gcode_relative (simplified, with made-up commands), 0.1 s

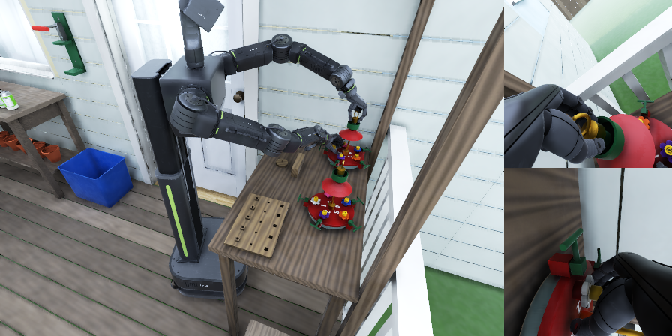R 652 154 49, 70 -12 -70, 23 97 5, 45, tips 9 12 104, 14 70 105, 3 69 105, -10 70 102, -23 71 92. L 690 140 227, -1 1 -100, -99 12 1, 18, tips 14 -24 104, 20 -55 105, 5 -54 105, -8 -34 48, -18 -34 44. Base. Camera 318 -921 774, -6 78 -62, 100 7 0

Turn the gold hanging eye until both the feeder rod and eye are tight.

T1 G91 G1 X0.0 Y0.0 Z0.0 A0.0 B0.0 C0.0 S45.5
T2 G91 G1 X0.4 Y1.3 Z0.0 A0.0 B0.1 C-11.1 S3.1
